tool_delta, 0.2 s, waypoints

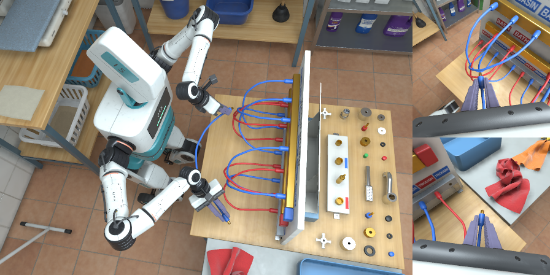R -32 1268 250, 44 80 -40, -82 18 -54, 16. L -11 1111 646, 50 85 17, 60 -20 -77, 16. Base. Camera 2159, -7 90 43, 100 8 0

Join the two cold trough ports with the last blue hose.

R514486511514497488484 L493554473487498512485 B500500500
